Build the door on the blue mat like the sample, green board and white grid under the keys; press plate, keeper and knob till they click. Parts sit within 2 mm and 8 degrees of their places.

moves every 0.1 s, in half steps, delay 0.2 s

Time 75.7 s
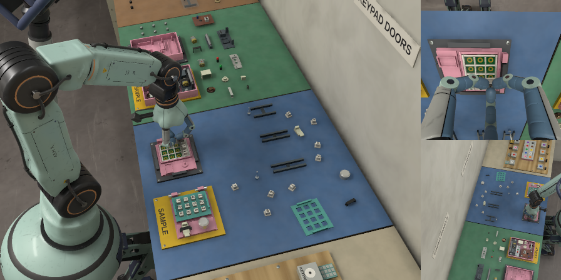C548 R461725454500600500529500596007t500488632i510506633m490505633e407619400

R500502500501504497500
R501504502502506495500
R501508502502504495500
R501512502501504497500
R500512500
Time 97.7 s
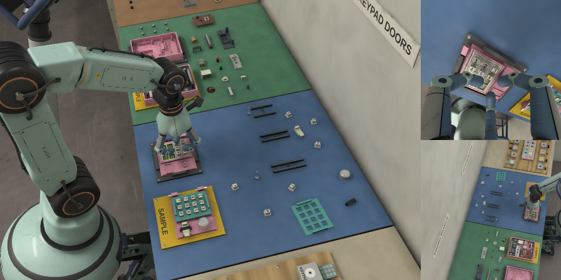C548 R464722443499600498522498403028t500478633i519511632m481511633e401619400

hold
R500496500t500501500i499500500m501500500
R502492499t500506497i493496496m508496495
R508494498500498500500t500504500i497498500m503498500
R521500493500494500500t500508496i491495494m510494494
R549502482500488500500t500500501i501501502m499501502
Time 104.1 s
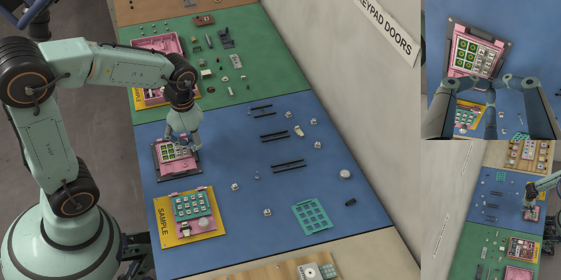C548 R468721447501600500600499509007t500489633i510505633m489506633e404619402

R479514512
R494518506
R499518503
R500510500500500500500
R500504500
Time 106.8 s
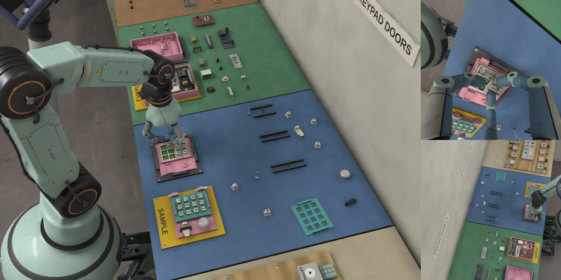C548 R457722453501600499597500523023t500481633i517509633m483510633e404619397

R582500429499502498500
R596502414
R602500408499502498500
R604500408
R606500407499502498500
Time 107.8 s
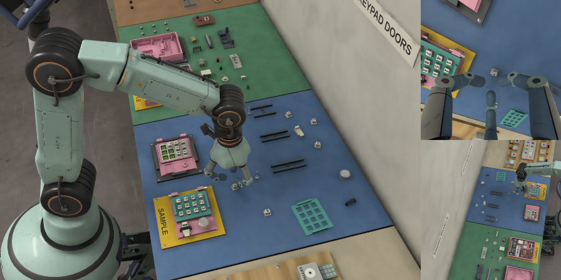C548 R502720412500600500598500520023t500481633i517509633m483510633e423622413

R557508450
R532520471
R514528488
R505528497
R502524499
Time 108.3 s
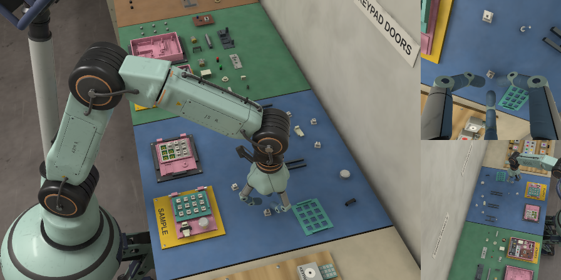C548 R520723395499600501598500519023t500481633i517509633m483510633e440628409

R500514500
hold
hold
R500508500
R500518500500502500500
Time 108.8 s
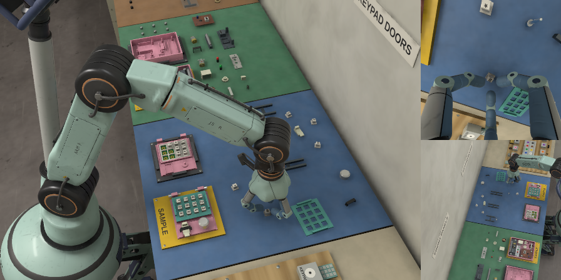C548 R521728395500600500598500519023t500481633i517509633m483510633e442629409

R500518500
R498514501
R498508501
R500504500
hold
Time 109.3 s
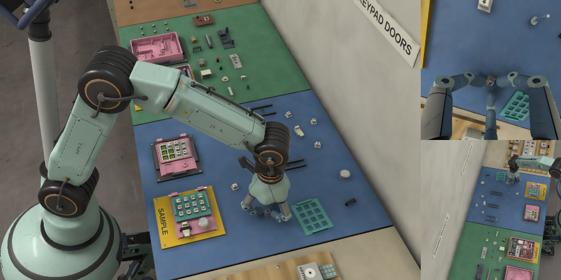C548 R520731395500600500598500518023t500481633i517509633m483510633e443630409

hold
Rt500506500i495497500m505497500
hold
Rt500505500i495497500m505497500
Rt500504500i495497499m505497500
Rt500504500i495497499m505497500
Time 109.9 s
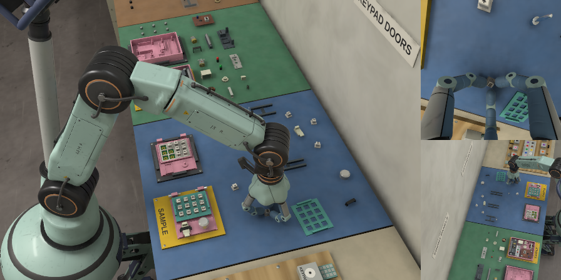C548 R520731395500600500598500518015t500485633i514508633m486508633e444630409

Rt500505500i495497500m505497500
Rt500500499i498499499m502499499
Rt500502497i496498496m505497496
Rt500504495i493496493m507496493
Rt500506496i492496493m508495493
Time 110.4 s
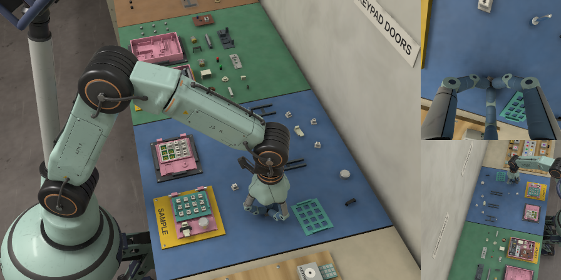C548 R520731395500600500598500518007t500489634i510505634m490506634e443630409

hold
R500490500
R500478500
R498468501m508496494
R496460505500502500500
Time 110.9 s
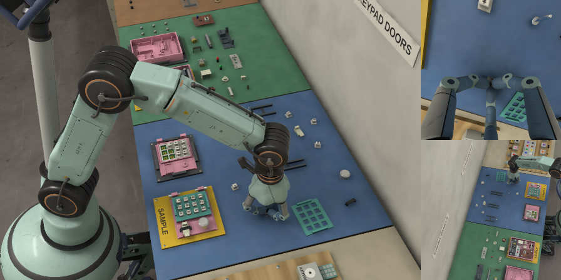C548 R520731395500600500598500518007t500488633i510505633m490506633e443630409

R481460515500512500500
R464468529500526500500
R440482549500542500500
R422494566501554502500
R408498577501564502500
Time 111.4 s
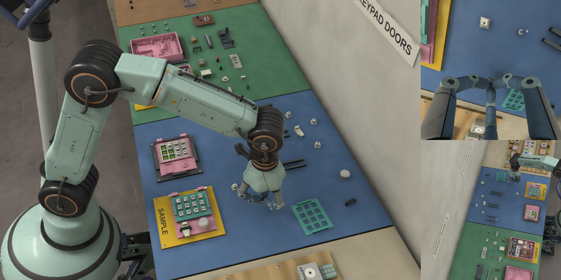C548 R516721398500600500600500508007t500488633i510505633m490506633e436626411

R402500580501568502500
R402500580501568502500
R403500581501568502500
R403500581504568503500
R402500580504568503500
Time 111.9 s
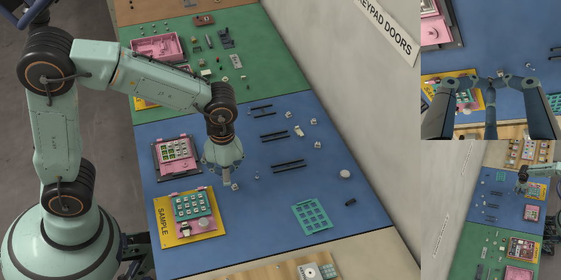C548 R492720418501600499588499452007t500488633i510505633m490506633e414620412

R402500580502566503500
R408500577502562503500
R420500565501556502500
R437502551501544502500
R463508532504526503500
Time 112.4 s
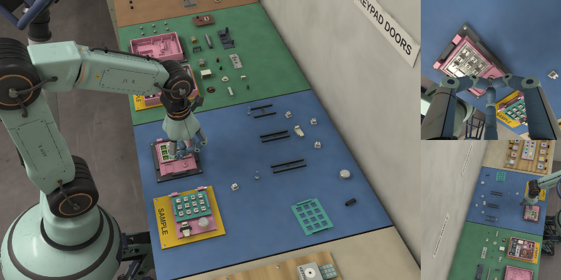C548 R467720440500600499544499410007t500488633i510505633m490506633e399618401

R484514516504512503500
R497518506501504502500
R499518503
R500512500
hold
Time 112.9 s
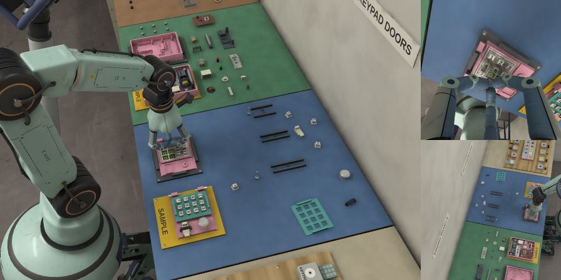C548 R458723448500600500522500402007t500488633i510505633m490506633e401619396

hold
hold
R500508500
R500514500498500501500
R502514499
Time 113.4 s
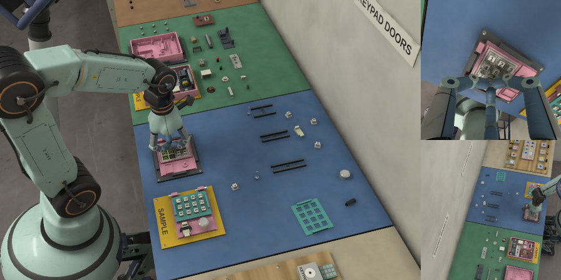C548 R458725448500600500522500403007t500488633i510505633m490506633e401619397

R502512499
hold
R500504500
hold
hold
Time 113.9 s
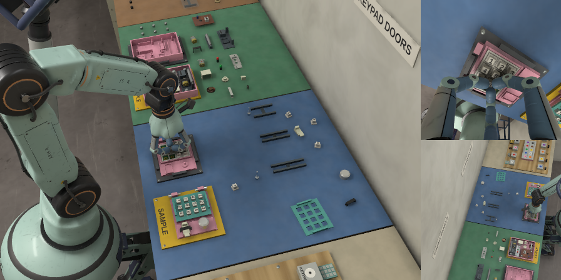C548 R458728447499600499522499403007t500488633i510505633m490506633e403619399

R500500500
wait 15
Rt500504497i493497495m507496495
R500498500t500502499i497499498m503498498
R500496500t500499500i501500500m499500500
R500492500t500497500i503502500m497502500
R500486500t500494500i505503500m495503500
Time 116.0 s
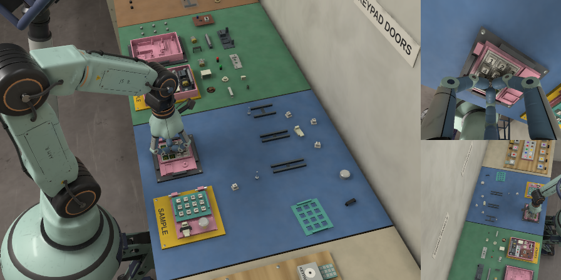C548 R458728447499600499522499403007t500488633i510505633m490506633e403619399

R500480500t500494500i506504500m494504500
R500474500
R504472503
R517480506
R537490514500498500500
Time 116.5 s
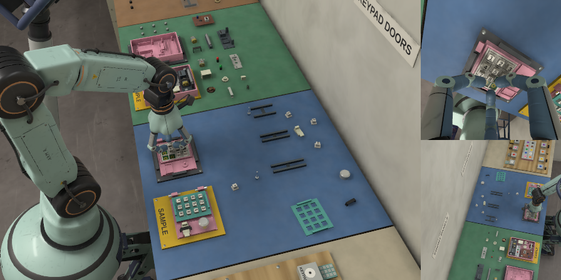C548 R458723447499600499522499403020t500482633i516509633m484509633e401619397

R566498525500494500500
R591500536499492498500m500500499
R610500542499492498500
R618500544500492500500
R622502546502492499500
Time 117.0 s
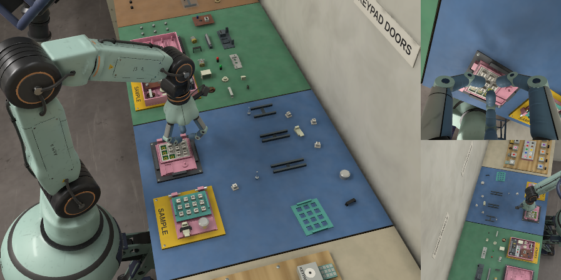C548 R471720452499600499526499403022t500481633i517509633m483510633e410619405

R620502547501490497500
R622500546501490497500
R622500546501490497500
R621500545501492497500
R619500546501492497500
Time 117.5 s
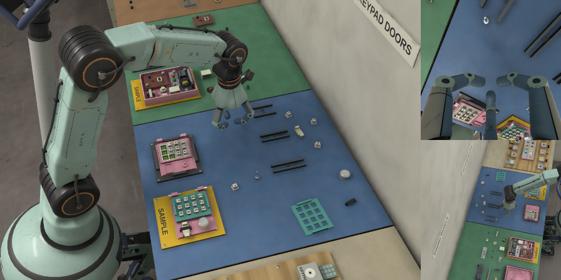C548 R504721465499600499534499406022t500481633i517509633m483510632e435627422

R618500547502490499500
R614500544502490499500
R590504534501494497500
R564510524501496497500
R538518515
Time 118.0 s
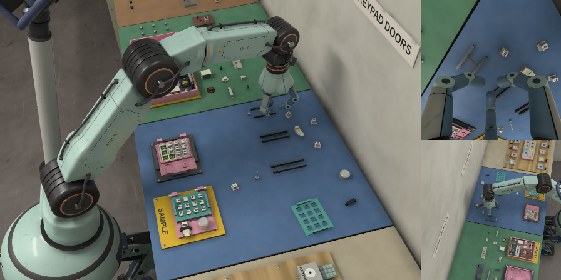C548 R536720477498600499541500409022t500481633i517509633m483510632e460648436

R517528506501498497500
R504528503
R500522500
R500512500
R500504500
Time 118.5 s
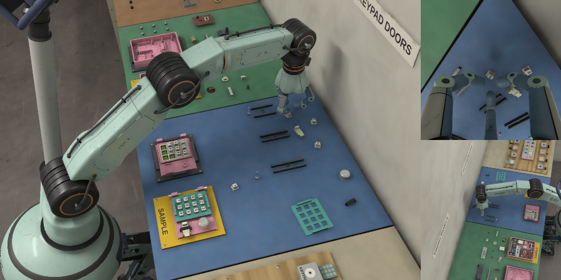C548 R545726480500600500544500410022t500481633i517509633m483510632e468658440

hold
hold
R501508502500504500500
R501518502500506500500
R501518502
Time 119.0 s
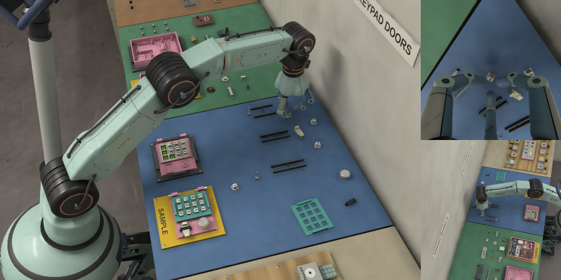C548 R545728480500600500543500410022t500481633i517509633m483510632e468658440

R500512500500502500500
R500508500
hold
R500502500
hold
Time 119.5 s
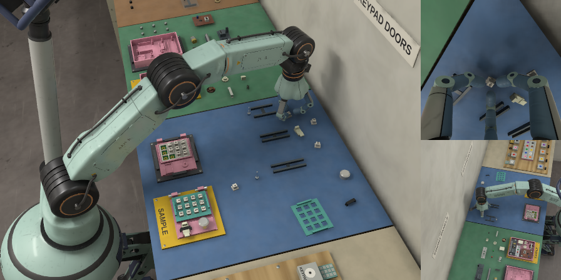C548 R545731480500600500541500409022t500481633i517509633m483510632e468659441

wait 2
Rt500505500i495498500m504498500
hold
Rt500505500i495497500m504498500
Rt500504500i496497500m504498500
Rt500504500i496497500m504498500
Rt500505500i495497500m504497500
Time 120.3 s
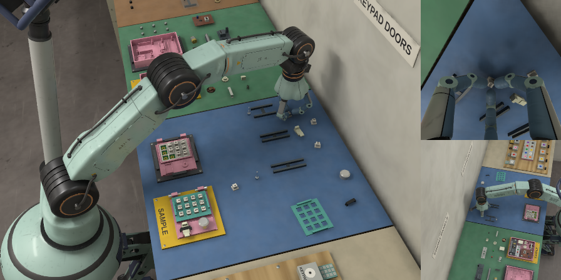C548 R545732480500600500541500409013t500486633i512507633m487508632e468659441

Rt500505500i495497500m504497500
Rt500501498i497499497m502498498
Rt500503496i494497494m505497495
Rt500505495i492495492m509496493
R500496500i492496494m508496494
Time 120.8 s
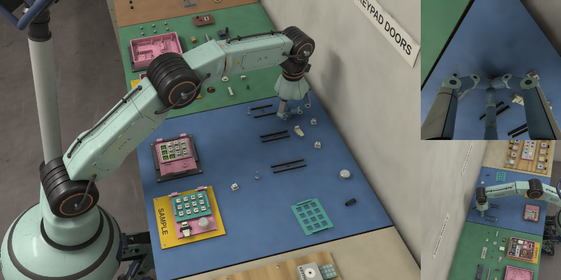C548 R545731480500600500541500409007t500489634i509505635m489506634e468659441

R500486500
R500472500
R499460498500498500500
R488458495500488500500
R473464488500474500500
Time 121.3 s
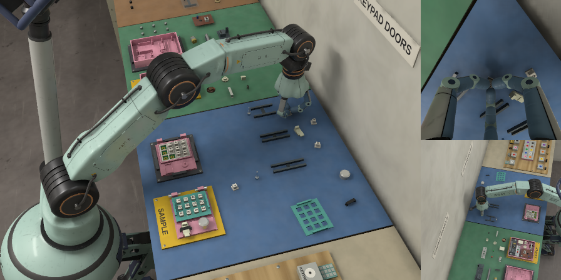C548 R545729480500600500541500409007t500489633i510505633m489506633e468659441

R452476479500452500500
R428488469500430500500
R410496461500414500500
R403498458500406500500
R402500456500404500500
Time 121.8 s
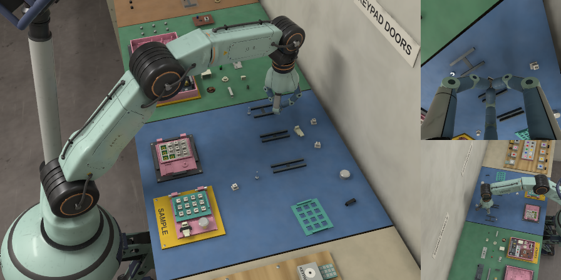C548 R535721476500600500570500428007t500489633i510505633m489506633e459646435

R399500455498402501500
R400500457498404501500
R400500457498402501500t500505497m509496494
R400500457498402501500
R402500456498404501500
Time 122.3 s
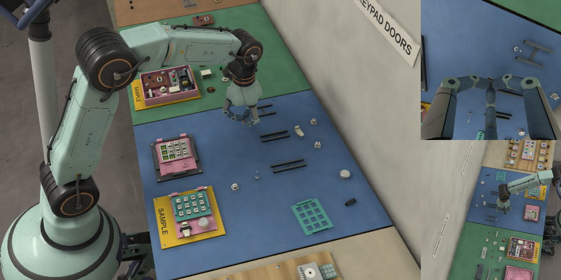C548 R508721464501600500599499511007t500489633i510505633m489506633e437628423

R399502455498402501500
R400500457498402501500
R403500458498404501500
R403500458498406501500
R412500462499414503500
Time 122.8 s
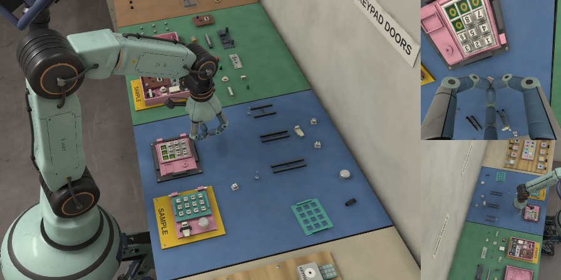C548 R481721453501600500551499586007t500489633i510505633m489506633e415620409

R428500469499428503500
R453504481498450501500
R475510489498474501500
R491516496501490502500
R499518498m509497493
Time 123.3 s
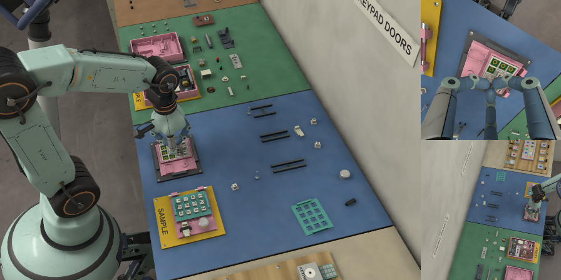C548 R460721444501600500483500598007t500489633i510505633m489506633e398619397

R500514500
hold
R500502500
hold
hold
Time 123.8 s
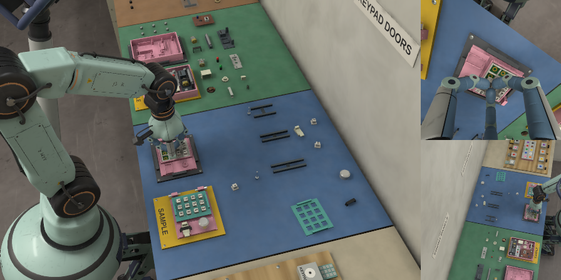C548 R458725443500600501478499598007t500489633i510505633m489506633e398619397

R499508498499500498500
R499516498500500496500
R499516498
R500510500
R500506500
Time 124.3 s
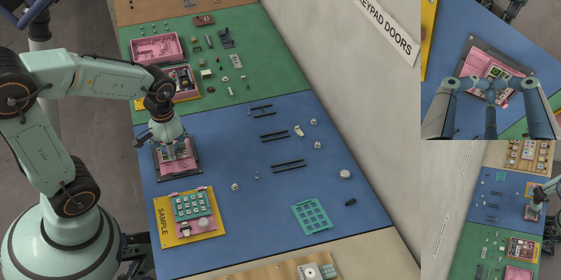C548 R458727443502600500478500598007t500489633i510505633m489506633e398619397

R500504500
hold
hold
hold
R500498500t500504498i493497495m507498496
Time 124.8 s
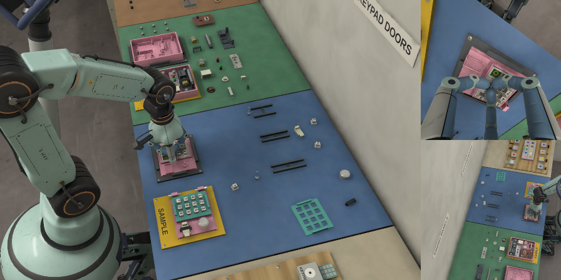C548 R458728443502600500478500598007t500489633i510505633m489507632e399619398

Rt500501499i498499498m502499498
R500496500t500499500i501501500m499501500
R500492500t500496500i503502500m497502500
R500486500t500494500i505503500m495503500
R500482500t500493500i507504500
R500474500i505503500
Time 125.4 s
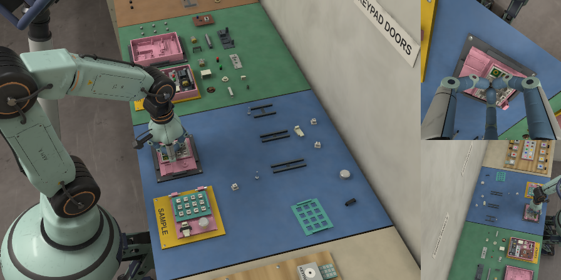C548 R458727443502600500478500598010t500488633i511506633m489507632e398619397

R503472498500502500500
R516480491500514500500
R532490480501530502500m499500500
R560496464499554503500i500500499
R582500450499574503500
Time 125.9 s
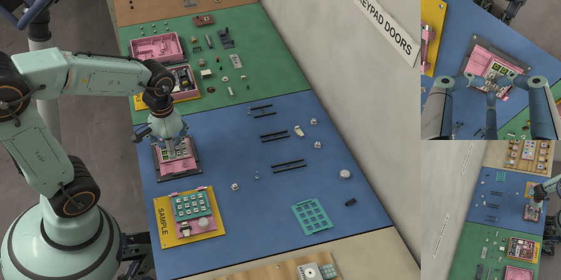C548 R460721442502600501482500598022t500481633i517510633m484510632e395619396

R598502441500588500500
R605500434500596500500
R609500432500598500500
R603502438498592501500
R584504449498576501500
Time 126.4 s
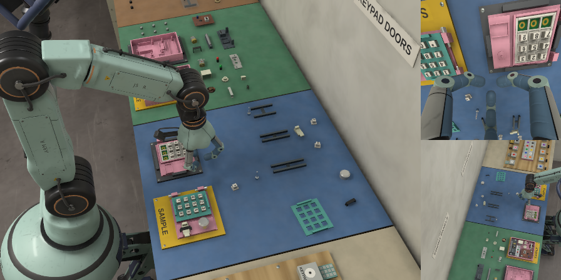C548 R481720428500600501550499587023t500480633i517510632m484510632e406619409

R562508463499556498500
R534518479499532498500
R514528492499514498500
R503530498
R500522500
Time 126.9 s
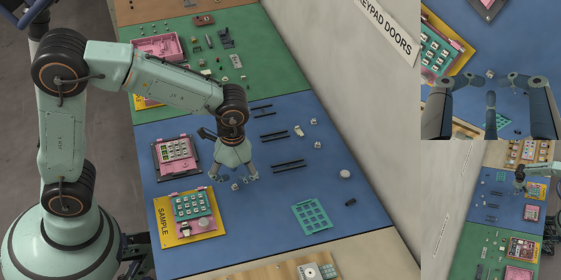C548 R501723416499600500591500542023t500480633i517510632m484510632e423622413

R500512500
hold
hold
hold
R498510501
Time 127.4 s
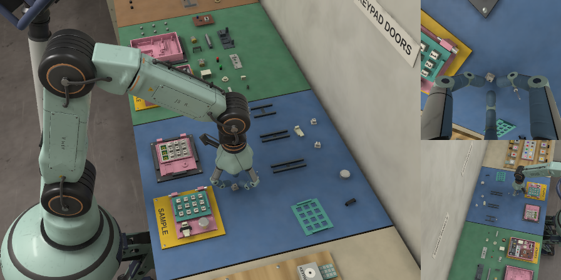C548 R501728416500600500591500541023t500480633i517510632m484510632e425622413

R498518501
R500518500
R500512500
R500508500
hold
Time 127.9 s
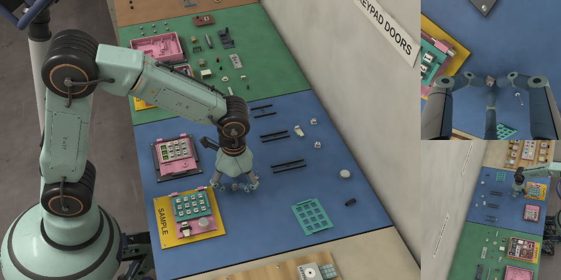C548 R501731416500600500591500541023t500480633i517510632m484510632e426623413

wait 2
Rt500506499i496498500m504498500
hold
Ri496498500m504497500
Rt500504500i496498500m504497500
Rt500504500i496498500m504497500
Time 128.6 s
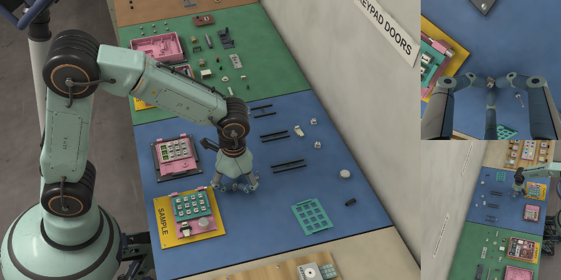C548 R501731416500600500591500541016t500485632i514508632m486508632e427623413

Rt500504500i496498500m504498500
Rt500504500i496498500m504498500
Rt500501499i498499498m502499498
Rt500502497i495497495m505497495
R500502500t500504496i493495493m508495493
